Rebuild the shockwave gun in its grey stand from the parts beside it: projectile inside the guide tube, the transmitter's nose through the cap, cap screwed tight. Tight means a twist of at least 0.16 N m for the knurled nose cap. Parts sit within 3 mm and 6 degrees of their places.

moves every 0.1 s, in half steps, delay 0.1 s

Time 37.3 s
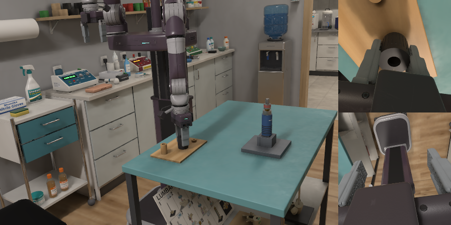C518 R412525616500600499416500554094e420422668 L502625544500600500540500408040e502501567

L511424501500468500500
L523424499500464500500
L537432500500464500500
L551440498502464501500
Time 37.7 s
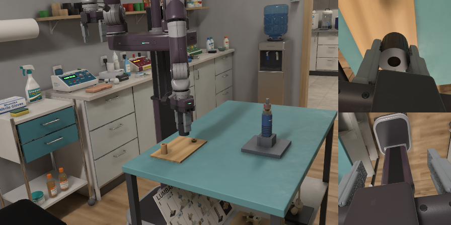C518 R412525616500600499416500554094e420422668 L505609544500600499559500419040e505487568

L562444495503462499500
L567448494501462498500
L572450494501464498500
L572450494501464498500
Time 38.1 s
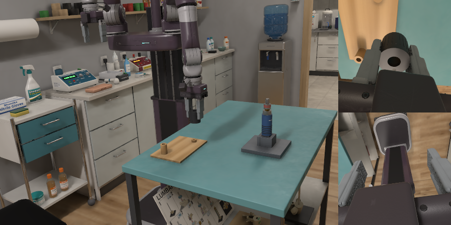C518 R412525616500600499416500554094e420422668 L517598543500600500579500439040e514476571

L571450496501464498500
L573450497500464500500
L574448495500464500500
L572450494501464498500
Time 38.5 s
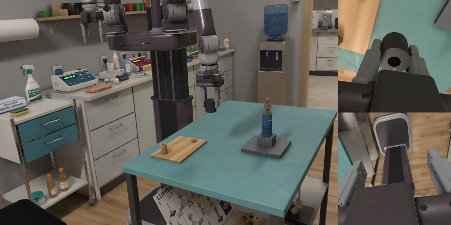C518 R412525616500600499416500554094e420422668 L533587541499600500593501462040e524469575

L572452494501464498500
L575458493501462498500
L576464494501462498500
L578472495499464497500
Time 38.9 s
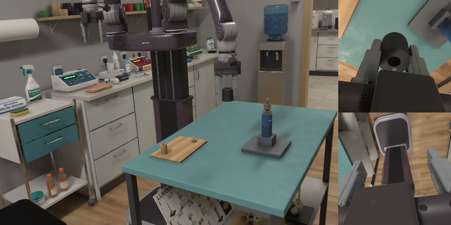C518 R412525616500600499416500554094e420422668 L549577539499600500599501490040e532465578

L579480493498464499500
L581490494500464500500
L581496494501466498500
L574502495499468497500
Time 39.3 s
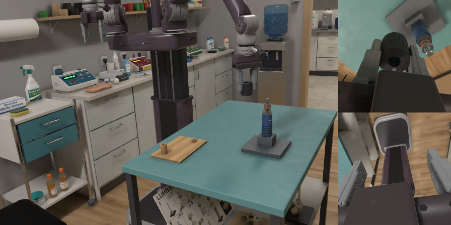C518 R412525616500600499416501554094e420422668 L566573537499600501598501517040e541468580

L564506496499472497500
L549514497499480497500
L535526499498486499500
L518534501498492499500
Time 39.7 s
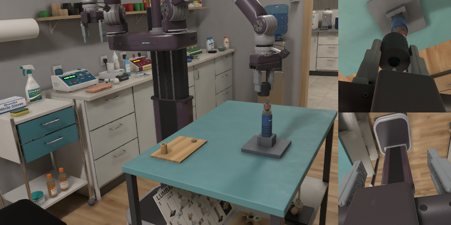C518 R412525616500600499416500554094e420422668 L581575536499600501593500537040e548476581

L504536502
L497520501
L497506501
hold
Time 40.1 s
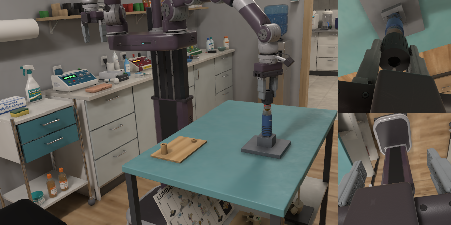C518 R412525616500600499416500554094e420422668 L583582535500600500591500541040e550483580

L498496504
L498498504
L498504504
L499512502
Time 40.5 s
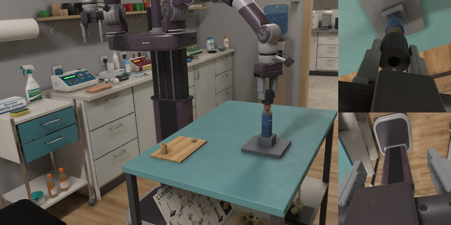C518 R412525616500600499416500554094e420422668 L583582535500600500591500541040e550483580

L501520503
L498524504
L498520504
L498514504
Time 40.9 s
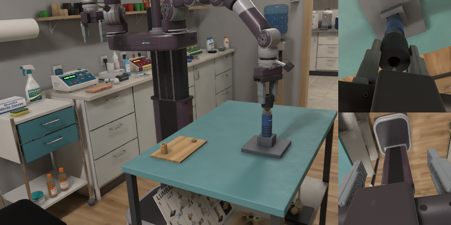C518 R412525616500600499416500554094e420422668 L583587535500600500591500541040e550487580

L501512503
L499512502
hold
hold
